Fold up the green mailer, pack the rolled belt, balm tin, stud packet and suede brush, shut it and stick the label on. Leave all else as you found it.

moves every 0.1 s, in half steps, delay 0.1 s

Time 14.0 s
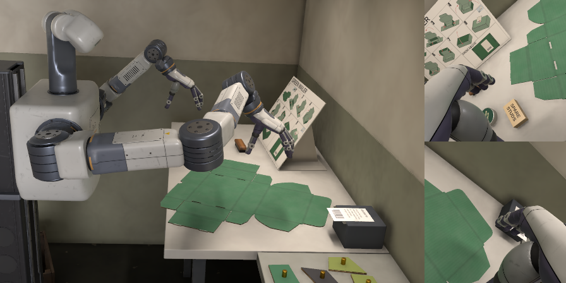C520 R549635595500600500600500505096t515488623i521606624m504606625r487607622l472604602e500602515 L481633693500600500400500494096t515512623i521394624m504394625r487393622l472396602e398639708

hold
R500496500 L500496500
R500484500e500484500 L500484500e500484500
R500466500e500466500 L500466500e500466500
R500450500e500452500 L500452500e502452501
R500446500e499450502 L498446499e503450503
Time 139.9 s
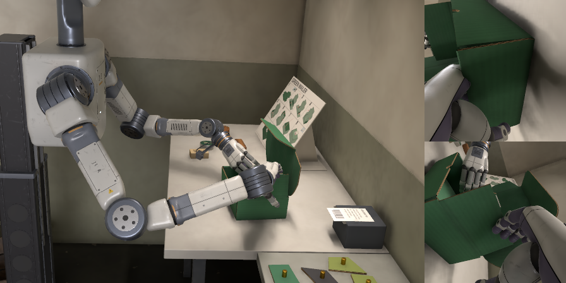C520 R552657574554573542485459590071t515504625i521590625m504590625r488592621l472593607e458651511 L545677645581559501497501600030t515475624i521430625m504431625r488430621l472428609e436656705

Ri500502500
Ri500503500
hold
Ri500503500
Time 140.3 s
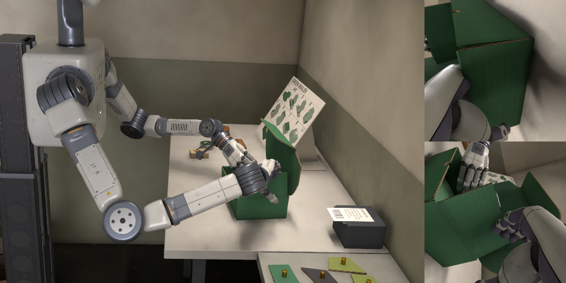C520 R552657577558570541485460590072t515503625i521589626m504591625r488592621l472593607e456652512 L545677645581559501497501600030t515475624i521430625m504431625r488430621l472428609e436656705

Ri500502500m500499500r500499500l501497501
R501508514501502493500t500510500i500490500m500488500r500488500l500483502
R503514531501506483500
R503520544499510476500t500510500i500490500m500488500r500488500l500487500
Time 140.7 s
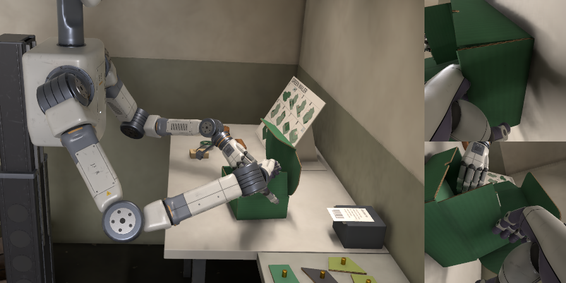C520 R552657577560569541485460590068t515505625i521587626m504588625r488589622l473588609e456653512 L545677645580559501497501600030t515475624i521430625m504431625r488430621l472428609e436656705

R507524545499510476500t500509500i500489500m500488500r500488500l500497500
R506530541498510477500t500509500i500495500m500495500r500495500l500496500
R509536533498508480500t500509500i501495500m500495500r500495500
R508536528497506485500t500504499i501497499m500497499r500497500
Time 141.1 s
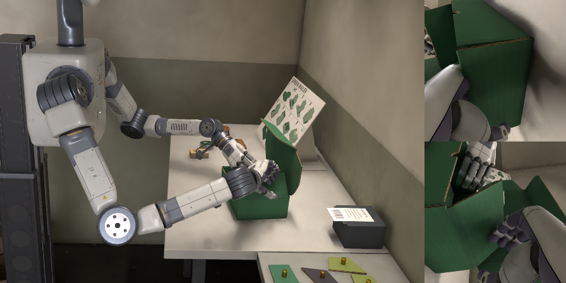C520 R553660585572558537484462591039t515518625i520571625m504573625r488574622l472576609e451658518 L545677646581559502497501600030t515475624i521430625m504431625r488430621l472428609e436656705

R511534522496502492500t501517496i500490498m500492498
R511534514493500496500t502529490i500485496m500490497
R511534509490500500500t502525492i500487497
R510534503483502499500t500489503i501508502m500504502
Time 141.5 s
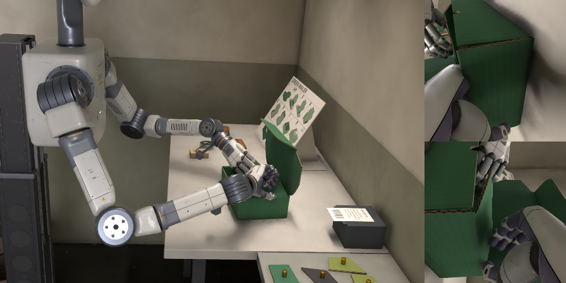C520 R554665590578553534483466592017t515533622i520563624m504566624r488571622l472573609e449661522 L545677646581559502497501600030t515475624i521430625m504431625r488430621l472428609e436656705

R507536504473500498500t502483505i501513503
R505540504466500498500t504478505i501514502m500507502
R507548504463500498500t508477505i501509501
R505548504467498506500t511483503
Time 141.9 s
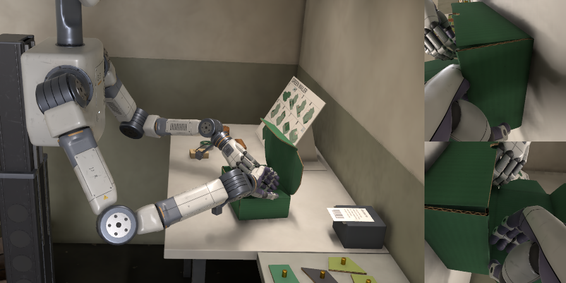C520 R555669590580555524483481597027t507529623i521572626m504569625r488571622l472573609e451660521 L545677646581559502497501600030t515475624i521430625m504431625r488430621l472428609e436656705

R500530500470498517500t502500500i502501500
R495522496477500525500t499507499i501498500
R497526495485500531500t498509499i501495500 L500518500
R497526495491500534500i501493500
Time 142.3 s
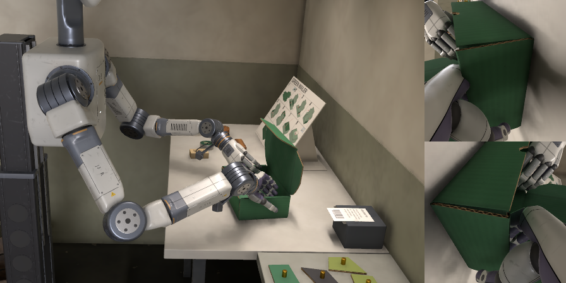C520 R554676590574566513483499599041t517518625i521578626m504570625r488571622l472573609e456657521 L545678646581559502497501600030t515475624i521430625m504431625r488430621l472428609e436656705

R497522497493500533500i501493499
R497514497495500525500i500493499
hold
Ri499495499
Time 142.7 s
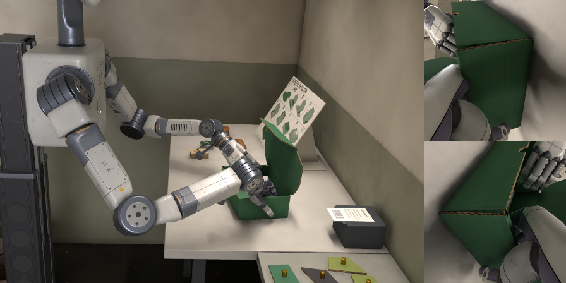C520 R552680589559580510483500599034t516523625i522573626m504571625r488571622l472573609e462654522 L545678645580559502497501600030t515475624i521430625m504431625r488430621l472428609e436656705

Ri500495499
hold
R504504501t499506500i500498500m500495500r500495500l500495500
R507504501500498500500i499500500
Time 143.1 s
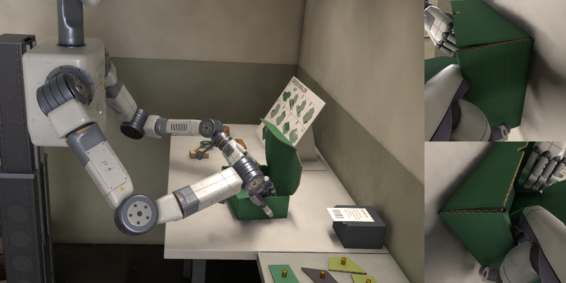C520 R552680589558581510483500599032t516523625i522571625m504570625r488571622l472573609e462654522 L545678645580559502497501600030t515475624i521430625m504431625r488430621l472428609e436656705

R508504499500496500500m500495500r500495500l500495500
R507504498t500505500m500501500r500495500l500494500
R505504497t500505500r500495500l500494500
R505502494t500500499m500499500r500498500l500497500
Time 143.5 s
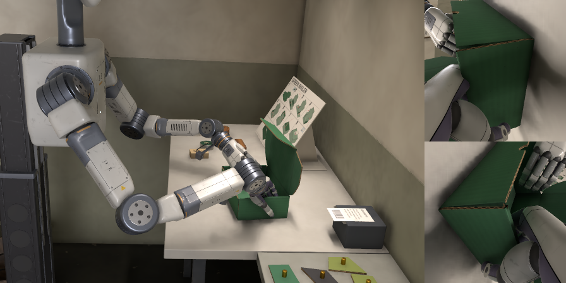C520 R553681589558581511481500598025t515529625i521572625m504568625r488564622l472565609e462653523 L545678645581559502497501600030t515475624i521430625m504431625r488430621l472428609e436656705

Rt502515495i500490498m500493498r500499499l501501500
R505502494t503530487i500482495m500488496r500498499
R505502494t505539480i499477493m501486495r500495498
R506502492t505537481i499477493r500494498l500501500
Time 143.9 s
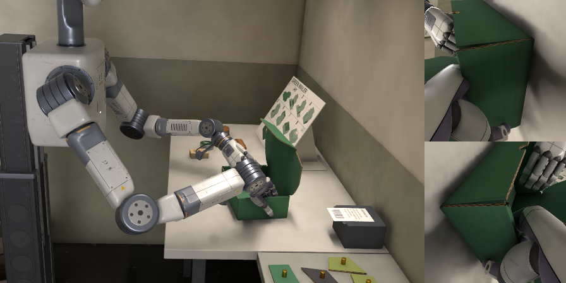C520 R553681588558581511481500598020t515534623i521571625m504568625r488564622l473565609e462653522 L545678645580559502497501600030t515475624i521430625m504431625r488430621l472428609e436656705

R505502494i499477493m501486495r501493498
R503502497m500487496r501494498l500499500
Rt503526486m500489497r501493498l500497500
Rt503527485i500485494m500488496
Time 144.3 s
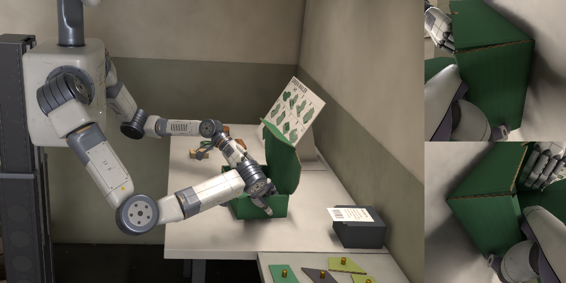C520 R553681587558581511481500598003t516543621i520561623m504562624r488562621l473565609e462653522 L545678645581559502497501600030t515475624i521430625m504431625r488430621l472428609e436656705

R503500500l500497500
Rt504529484i500484494m500488495r500493498l500498500
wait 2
R503502500501502498500r501492497l500497499
R504506501503502490500
R507510501504502480500
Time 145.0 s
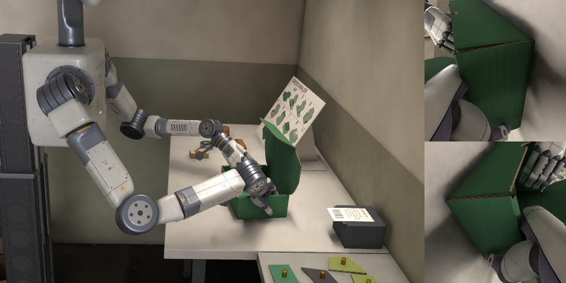C520 R553681587558581511481500598003t516543621i521561624m503561625r487561621l472561609e462653522 L545678645581559502497501600030t515475624i521430625m504431625r488430621l472428609e436656704

R507512501504502483500
R506512499
R506512499
hold
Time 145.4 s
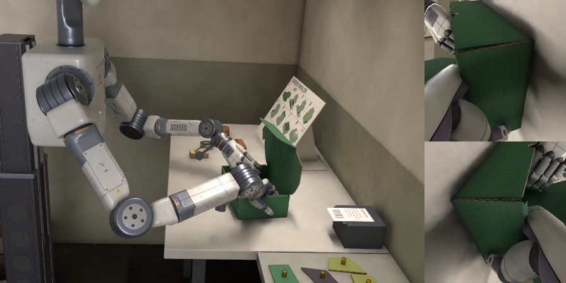C520 R554681587565575512481500598003t516543621i521561624m503561625r488561621l472561609e459655521 L545678645581559502497500600030t515475624i521430625m504431625r488430621l472428609e436656704

Rt503529484m501487494r501491497l502497499
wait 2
R504510501t501515494i500492498m501493498r500496498l501499500
R505506504501500496500t500501500i500500501m499500500r500500499l499500500
R506504505503500487500t500498500i500502500m500502500r500502500l499502500
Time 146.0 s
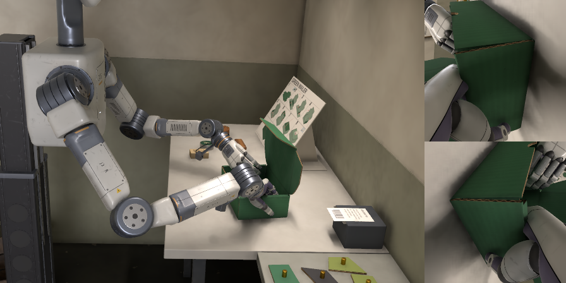C520 R554681587565575512481501598004t516542622i521561624m504561625r488561621l473561609e460655521 L545678645581559502497500600030t515475624i521430625m504431625r488430621l472428609e436656704

R508502506506500477500t500497500i500504500m499504500r500504500l500503500
R509498505508502468500t499489501i500509500m500508500r500507500l500510500
R507500504507500467500t499485501i500511501m500507500r500507500l500510500
R505510504503500477500i500505501m501504500l500507500
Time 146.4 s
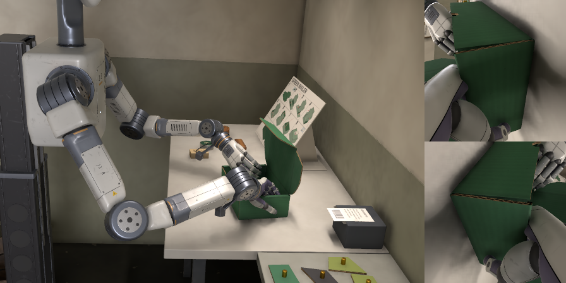C520 R556679588576563514482500598018t515535623i521567624m503567625r488566621l472567609e456657521 L545678645581559502497500600030t515475624i521430625m504431625r488430621l472428609e436656704

R502522501t500493501i500499501
R500530503
R500534500i500498500
hold
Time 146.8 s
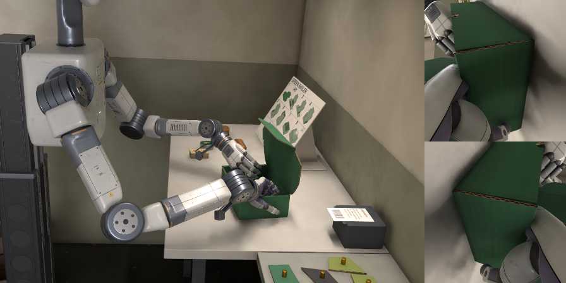C520 R556679589579559515482500598030t515525624i521569625m504569625r488570621l472572609e454658521 L545678645581559502497500600030t515475624i521430625m504431625r488430621l472428609e436656704

hold
R502522501
R502514501
R502512501
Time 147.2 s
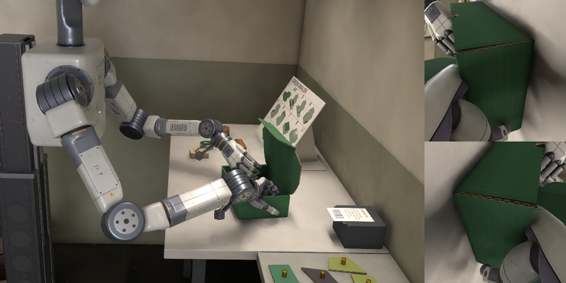C520 R556679588578560514482500598029t515525624i521569625m504569625r488570621l472572609e454658521 L545678645581559502497500600030t515475624i521430625m504431625r488430621l472428609e436656704

hold
hold
hold
hold
R500500500e492506504 L502502501
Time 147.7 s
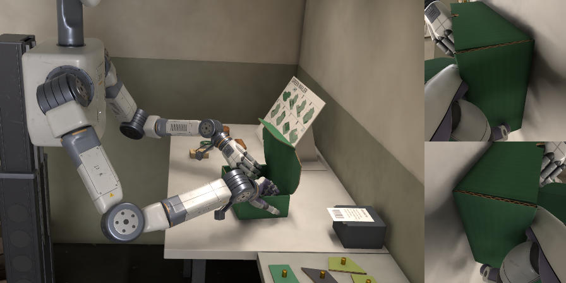C520 R556678588579559515482500598029t515525624i521569625m504569625r488570621l472572609e454658521 L545678645581559502497500600030t515475624i521430625m504431625r488430621l472428609e436656704

R500486500 L502486501
R502468501 L502468501e499498502
R499452502 L499452502
R497440500 L496440499
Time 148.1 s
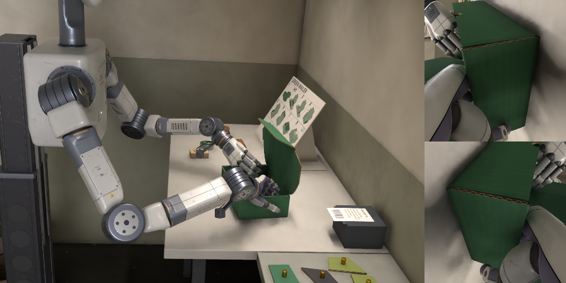C520 R557676588580559515482500598029t515525624i521569625m504569625r488570621l472572609e454658521 L545675646581559502497500600030t515475624i521430625m504431625r488430621l472428609e436656705

R499440502 L498440499
R502462501 L501462498
hold
R500500500
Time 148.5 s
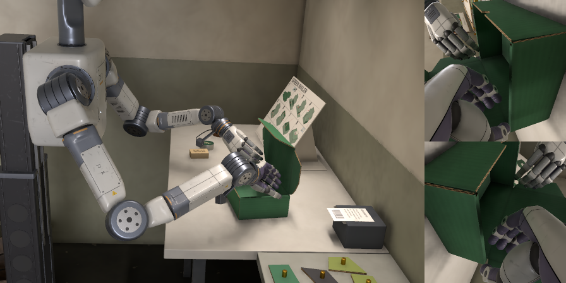C520 R556665588580558515482500598029t515525624i521569625m504569625r488570621l472572609e457656519 L545664645582558502498500600030t515475624i521430625m504431625r488430621l472428609e438654706

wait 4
R499500502 L500502500
hold
hold
hold
R485490477 L479490516t500513500i500487500m500487500r500487500l500487500
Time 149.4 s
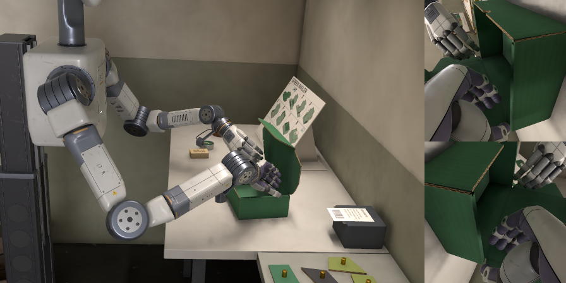C520 R556664589580558515482500598029t515525624i521569625m504569625r488570621l472572609e457656519 L545664645582558502498500600030t515475624i521430625m504431625r488430621l472428609e438654706

R471478450 L455478536t500525500i500475500m500480501r500476500l499476498
R471472425 L446470557t500531500i500469500m500471501r500470502l500471493
R482474418 L450472568t500524499i500478499m500474500r500475500e446474559
R497476409 L460476581t500515499m500482499e445466561
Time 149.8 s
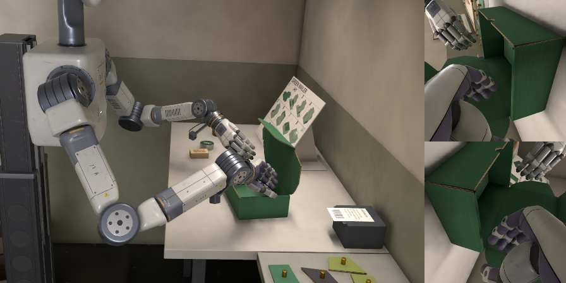C520 R552660578580558515482500598029t515525624i521569625m504569625r488570621l472572609e453654512 L537660653582558502498500600082t515502624i521402626m504407627r488404623l472403606e432651713

R501480408 L466480586t500507499i500495499r500493498l500494497
R502478406e480478455 L466480589
R501480410 L465480590499498502500
R500486443 L475490601491482511500
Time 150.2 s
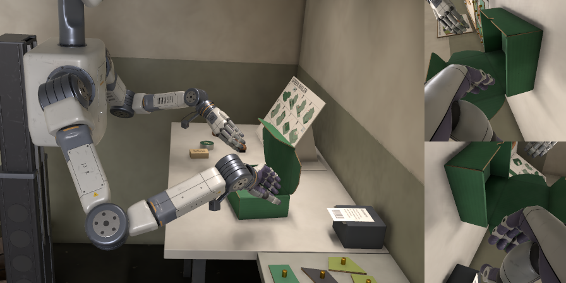C520 R551656560580558515481500598029t515525624i521569625m504569625r488570621l472572609e448650501 L529656671582558502498500600096t515512623i521394624m504394625r487393621l472397603e421643725

L488504616483466524500
L494512627478458531500
L495512630476456532500
L493512629476456532500
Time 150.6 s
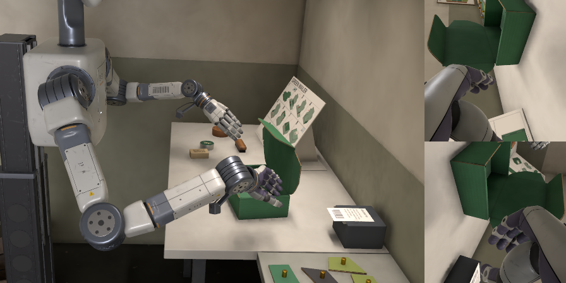C520 R551655555580558515481500598029t515525624i521569625m504569625r488570621l472572609e447648498 L526656694570571511475510596096t515512623i521394624m504394625r487393621l472396602e412634733

R501500498 L493510629476456532500
R501500498 L494512627479458532500
L496512628479456532500
L496512628479456532500
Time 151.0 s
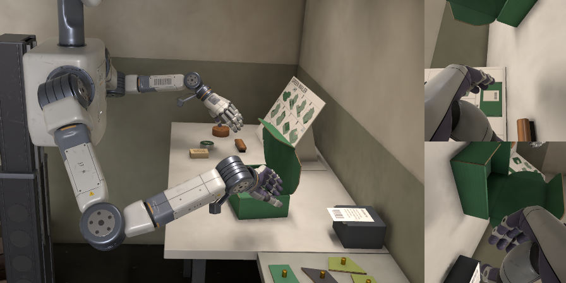C520 R552654554580558515482500598029t515525624i521569625m504569625r488570621l472572609e447648498 L524659721548586516445515582096t515512623i521394624m504394625r487393621l472396602e409627737

L495512630478456531500
L495512630478458531500
L495512630478456531500
L496514631478456534500
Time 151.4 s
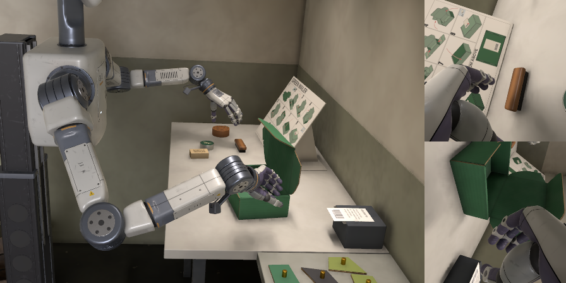C520 R551654554580558515482500598029t515525624i521569625m504569625r488570621l472572609e447648498 L522662747523597511420512559096t515512623i521394624m504394625r487393621l472396602e413623739

L496518626479458532500
L497536598484468523500
L498550568489478517500
L499542533497490510500
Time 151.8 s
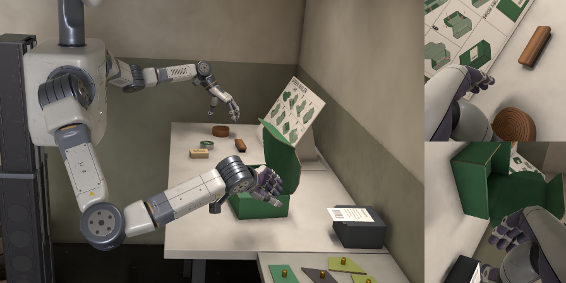C520 R552654555580558515482500598029t515525624i521569625m504569625r488570621l472572609e447648498 L520668769503600500406503535096t515512623i521394624m504394625r487393621l472396602e427621737

hold
L500502500503500500500
hold
hold
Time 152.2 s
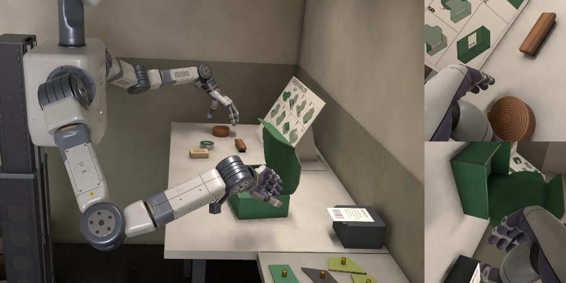C520 R551654554580558515482500598029t515525624i521569625m504569625r488570621l472572609e447648498 L520671772500600499405500532096t515512623i521394624m504394625r487393621l472396602e432621736

L502524501t500495501i500509501m500505500r500506500l500503502
L500546503
L499556502t500494501m500505500r500506500l500503502
L499548502t500493500i500505500m500505500r500506500l500503502
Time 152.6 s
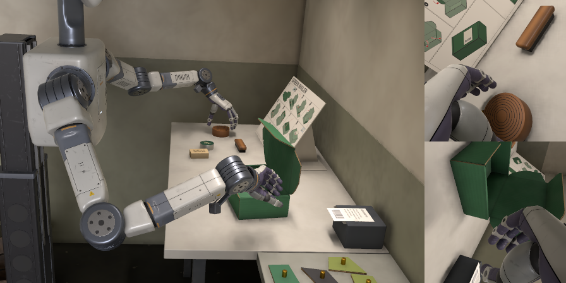C520 R552654554580558515482500598029t515525624i521569625m504569625r488570621l472572609e447648498 L520677772500600499405500532092t515508624i521403625m504398625r488398621l472399604e433623735

L500532500t500494500i500506500m500505500r500506500l500504502
Lt500495500i500506500m500505500r500506500l500504502
Lt500494500i500506500m500505500r500506500
Lt500494500i500506500m500505500r500506500l500503501
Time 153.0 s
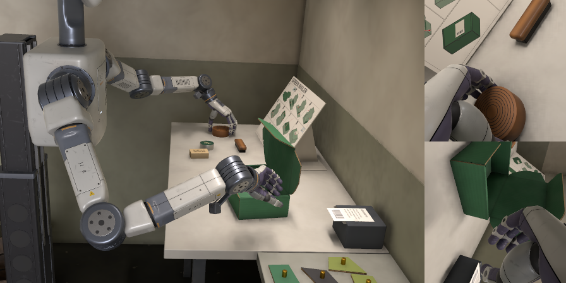C520 R552654555580558515482500598029t515525624i521569625m504569625r488570621l472572609e447648498 L520682772500600500405500532079t515501624i521409625m504404625r488405621l472403606e435625733

Lt500494500i500506500m500505500r500506500l500504502
Lt500499500i500501500m500505500r500506500l500503501
Lm500505500r500506500l500508502
Lm500505500r500506500l500509502
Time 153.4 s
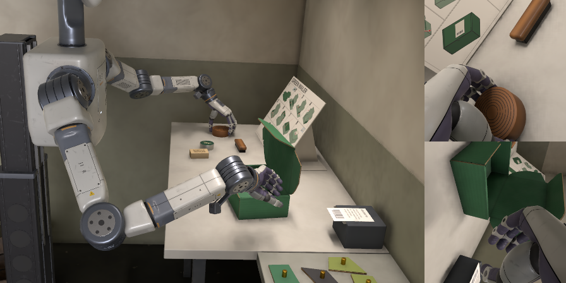C520 R552654555580558515482500598029t515525624i521569625m504569625r488570621l472572609e447648498 L520682772500600500405500532072t515498624i521411625m504410625r488413621l472407608e435625733

Lm500501500r500505500l500508501
Lt500489501i500505501m500501500r500501500l500502500
Lt500480500i500510500m500503500
Lt501473499i500513500m500506500
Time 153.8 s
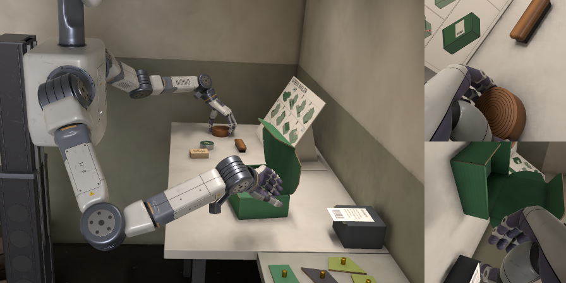C520 R552654555580558515482500598029t515525624i521569625m504569625r488570621l472572609e447648498 L520682772500600500405500532070t515497624i521412625m504411625r488417621l472415609e435625733

Li500514499m500507499
L501496498t501476498m500508499
L502470491
L503446477
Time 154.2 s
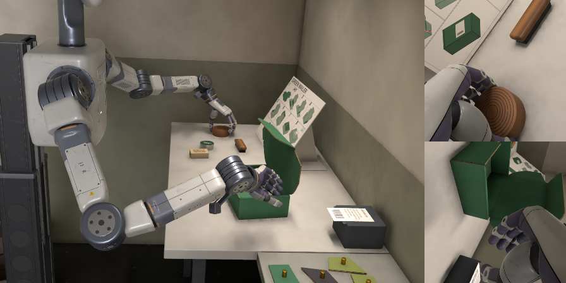C520 R552654555580558515482500598029t515525624i521569625m504569625r488570621l472572609e447648498 L520682772500600500405500532068t515495625i521412625m504411625r488416621l472415609e435625733

L508442439
L512458396
L516472373
L517476369e465498508
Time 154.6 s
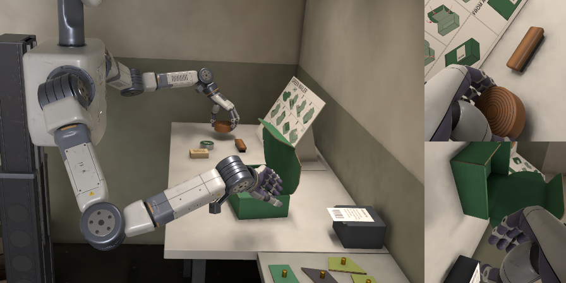C520 R551654555580558515482500598029t515525624i521569625m504569625r488570621l472572609e447648498 L522672757500600500405500532068t515495625i521412625m504411625r488416621l472415609e426624736

L517478372
L515480371
L514482369
L515482368
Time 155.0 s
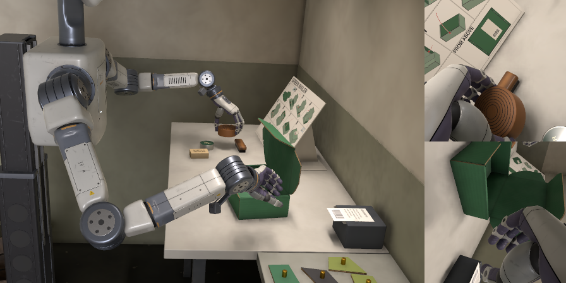C520 R552654555580558515482500598029t515525624i521569625m504569625r488570621l472572609e447648498 L525668731500600500405500532068t515495625i521412625m504411625r488416621l472415609e421625737

L515482371
L514482369
L513484371
L514484369
